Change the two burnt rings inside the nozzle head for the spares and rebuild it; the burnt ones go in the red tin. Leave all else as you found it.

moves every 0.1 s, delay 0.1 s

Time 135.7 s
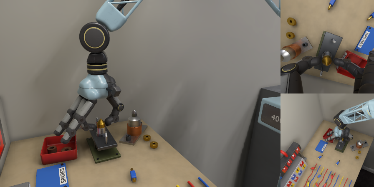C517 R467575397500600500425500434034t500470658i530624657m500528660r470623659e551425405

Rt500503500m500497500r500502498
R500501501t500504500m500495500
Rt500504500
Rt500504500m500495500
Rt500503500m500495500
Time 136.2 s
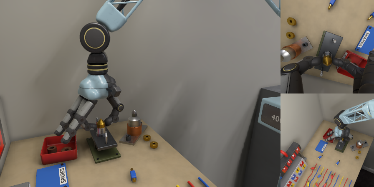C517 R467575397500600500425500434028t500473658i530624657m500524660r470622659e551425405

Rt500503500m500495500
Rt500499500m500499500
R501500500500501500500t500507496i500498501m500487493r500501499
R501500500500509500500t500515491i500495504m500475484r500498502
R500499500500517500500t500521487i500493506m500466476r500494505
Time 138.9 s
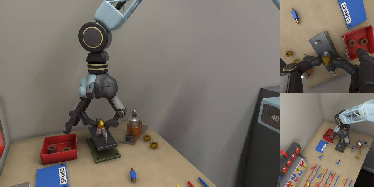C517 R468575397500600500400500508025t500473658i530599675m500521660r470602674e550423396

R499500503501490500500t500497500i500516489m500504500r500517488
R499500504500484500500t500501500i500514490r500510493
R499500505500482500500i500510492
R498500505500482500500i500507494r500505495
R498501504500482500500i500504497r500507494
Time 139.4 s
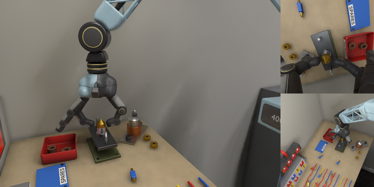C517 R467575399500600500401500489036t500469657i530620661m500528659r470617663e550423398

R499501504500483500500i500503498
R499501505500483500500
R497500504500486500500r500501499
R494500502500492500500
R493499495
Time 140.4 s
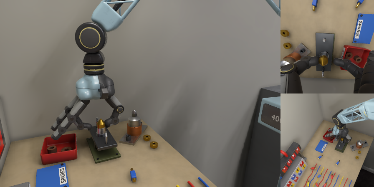C517 R466575394500600500410500457041t500464659i530625657m500528659r470625657e549425400

R520500510t500508498
R512500521t500504499
R501499524t500501500e504502515
R498500526t500499500m500498500
R495500521m500495499
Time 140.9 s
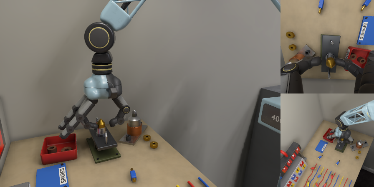C517 R470575397499600500410500457037t500472658i530625657m500532661r470625657e553422402

R483500505m500493499
R478500487500497500500
R489500478500489500500m500499500
R503499482501483500500
R510498493501481501500m500501500
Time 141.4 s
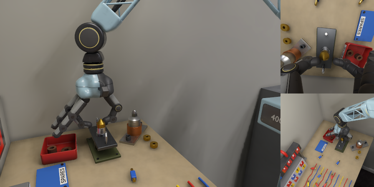C517 R464575398500600500413500451033t500470658i530625657m500527660r470625657e549426404

R508499500500485501500
R505499502500492500500
R502500502
R500500500
hold
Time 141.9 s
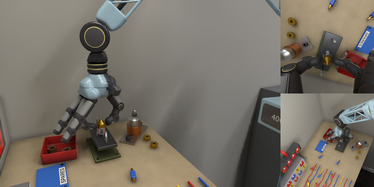C517 R467575397500600501425500434034t500470658i530625657m500527660r470625657e552424405

hold
R500501500499500500500t500502500m500499500
R500502500t500505500m500495500
Rt500505500
Rt500504500m500495500
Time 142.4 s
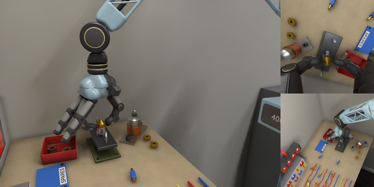C517 R468575397500600500425500434032t500471658i530625657m500526660r470625657e551425406

Rt500503500m500495500
Rt500503500m500495500
Rt500502498m500494497r500499501
R500500500500502500500t500509494i500496503m500483490r500495504
R500500500500509500500t500516490i500493506m500473482r500493506
R501500500500517500500t500518489i500492507m500470480r500493506
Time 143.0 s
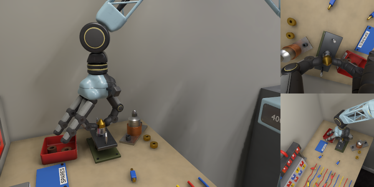C517 R467575397500600500424500435022t500476657i530624658m500520660r470623658e551425406

R501499500500521500500t500519490i500492506m500468480r500492506
R500499500500522500500t500520489i500492506m500467478r500492506
R500499501500522500500t500521489i500492506m500466478r500492506
R500499501500522500500t500521488i500492505r500492505
R500499500500522499500i500492505r500492505
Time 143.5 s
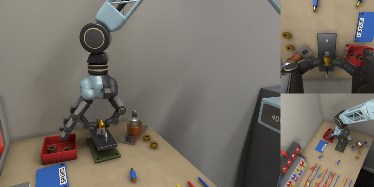C517 R468575397499600499406499465019t500477657i530612667m500519659r470612667e551424401

R499499500500522499500t500520489i500496503m500469479r500493504
R499499500500522500500i500495503m500468479r500493504
R499500500500521500500t500521487m500467477r500494503e499499494
R499500499500514500500i500499500r500495502
Ri500499500r500496502
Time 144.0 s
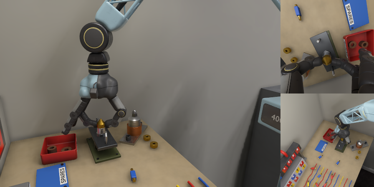C517 R468575398499600499400499503019t500476658i530603673m500519659r470601674e550423397

Ri500499500r500496502
Ri500496502r500496502
Rt500517490i500497501m500474484r500498501
Rt500506497i500501500m500490496r500501499
R499499497t500499500m500499500r500503499
Ri500503499m500501500
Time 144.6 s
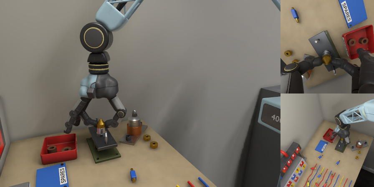C517 R468575398499600499400499508019t500476658i530601674m500519659r470596676e550423396

Rt500499500
Rm500501500
Rt500498499m500503499
Rt500494500i500507495m500508500r500508495
Rt500494499i500512492m500508500r500514491
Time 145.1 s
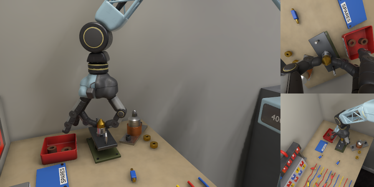C517 R468575397499600499400499509026t500473658i530603673m500522659r470599675e550423396

Ri500517488m500505501r500516490
R500498500t500499500i500514489r500516489
R500492500t500502500i500511491r500513490
R502484501t500501501m500501500r500509492
R508476507500502500500t500497501m500504500r500506495
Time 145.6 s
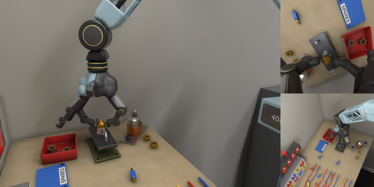C517 R467573397499600499400499508036t500469657i530622659m500528660r470620661e551422396

R516473515500505499500t500494501m500506500
R529480526500508499500t500495500i500501499
R539490535500511500500
R541497537500511500500
R537499533500510499500t500499500
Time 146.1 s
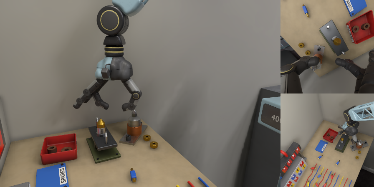C517 R481563410499600500402499522046t500464658i530624657m500534660r470625657e563414396

R529500526500508499500
R522499521500507500500
R516499514
R510500508500502499500
hold
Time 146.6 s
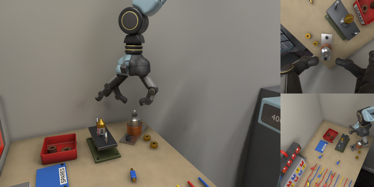C517 R494563421499600499406499533047t500464658i530624657m500534660r470625657e572410398

hold
R500500500
hold
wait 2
R500509500501501500500
R500519500
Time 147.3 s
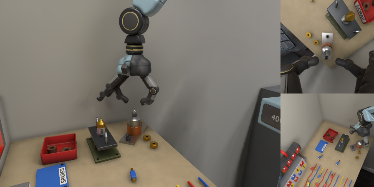C517 R494563422500600500406500533047t500464658i530624657m500534660r470625657e572410399

R499528500
R500531501
R500530501
R500525500e485512510
R500519500
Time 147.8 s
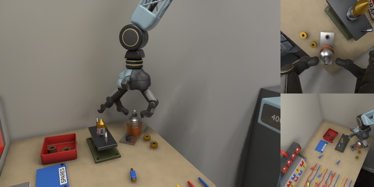C517 R494576422500600500406500534047t500464658i530624657m500534660r470625657e563415402

R501512500
R500506499
hold
R500500500
Rt500499501m500498500
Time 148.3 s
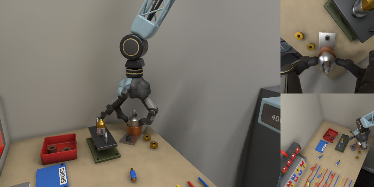C517 R494582422500600500406500534047t500464658i530624657m500534660r470625657e560418404

Rm500494500
Rm500491500
Rt500501500m500499500
Rt500509497i500497503m500489495r500498501
Rt500520491i500494505m500474484r500495504
Rt500528485i500493506m500461473r500493506
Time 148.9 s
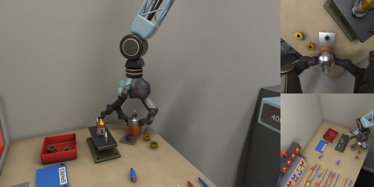C517 R494582422500600500406500534042t500464658i530624657m500529660r470624658e560418404

Ri500492506r500492506
Rt500528486i500492506m500460474r500492506
Ri500492506r500492506
Rt500528486i500492505r500492505
Ri500492505m500459473r500492505
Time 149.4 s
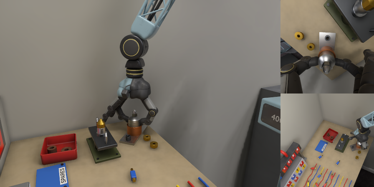C517 R494582422500600500406500534038t500467658i530613666m500528659r470613666e560418404

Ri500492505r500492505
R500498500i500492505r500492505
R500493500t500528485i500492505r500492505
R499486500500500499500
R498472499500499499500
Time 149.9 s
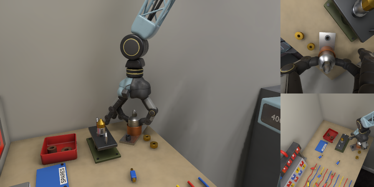C517 R494582422499600500406499534037t500467658i530601674m500528660r470601674e560418404

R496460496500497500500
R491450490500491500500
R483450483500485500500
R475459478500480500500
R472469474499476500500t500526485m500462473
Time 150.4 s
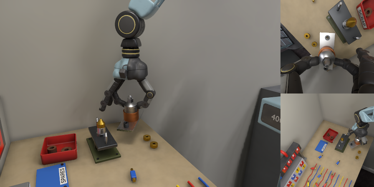C517 R490563418500600501402500522035t500468659i530598675m500526661r470598675e570411398

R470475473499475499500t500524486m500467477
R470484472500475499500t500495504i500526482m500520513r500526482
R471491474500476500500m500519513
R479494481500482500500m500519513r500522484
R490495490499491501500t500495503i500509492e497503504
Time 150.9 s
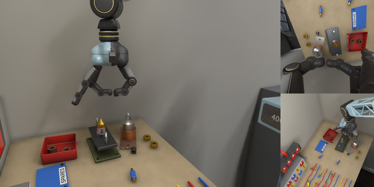C517 R474552404501600501402501478010t500480655i530616665m500513655r470616664e567412396

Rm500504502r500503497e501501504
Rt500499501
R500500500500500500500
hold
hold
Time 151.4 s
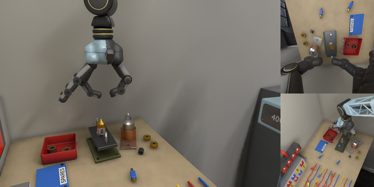C517 R472550401500600500405500470024t500475657i530624657m500522660r470624657e566413397

hold
R503502502500505500500t500499500m500502500
R506504505500511500500t500495500m500505500
R512507509500520500500t500492500m500508500
R517510513500529500500t500489501m500510500
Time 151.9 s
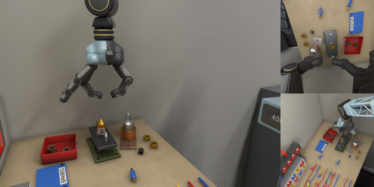C517 R473551402500600500403500477027t500474658i530625657m500524660r470625657e566412397

R521513515500535500500m500508500
R521514516500537500500t500495500
R520513516500534500500
R517511513500530500500t500499500
R514508511500524500500
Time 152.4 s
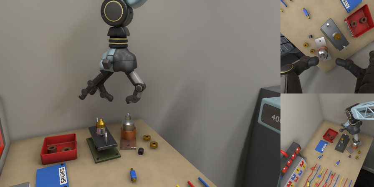C517 R483558410500600500407500536046t500464658i530625657m500534660r470625657e568411394

R511507508500518499500
R507504506500512499500
R504503503500507500500
R502501501500503500500
hold
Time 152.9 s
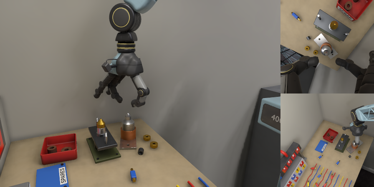C517 R488561414500600500422500563048t500464658i530625657m500534660r470625657e569410393

hold
R500500500
hold
hold
R501509500
R501520500
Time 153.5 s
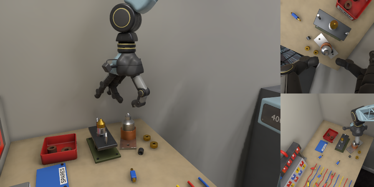C517 R488561414500600500423500563048t500464658i530625657m500534660r470625657e569410393

R501531500
R501536500
R501534500e481514510
R500528500e484512509
R500519500e489508505
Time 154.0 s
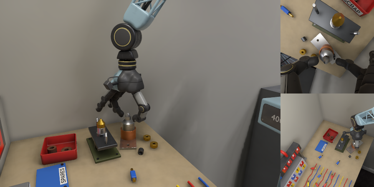C517 R489576414500600500423501563048t500464658i530625657m500534660r470625657e560416396

R501513499e492505502
R500506500e497502501
Re499501501
R500500500
R500500500t500500501m500498500
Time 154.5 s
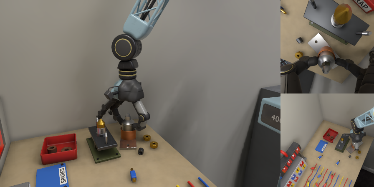C517 R489582414500600500423500563048t500463658i530625657m500534660r470625657e556419398

Rm500495500
Rm500491500
Rm500493500
Rt500505498i500498502m500494497r500497502
Rt500514495i500496504m500484491r500494505
Rt500521491i500493506m500474484r500493506
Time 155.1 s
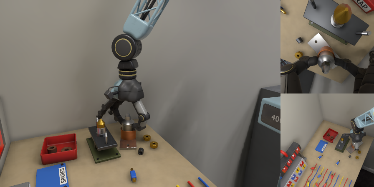C517 R489582414500600500423500563042t500463659i530624657m500528660r470624657e556419398

Rt500521491i500492506m500472484r500492506
Rt500523490i500492506m500469484r500492506
Ri500492506r500492506
Ri500492505r500492505
Ri500492505m500469483r500492505
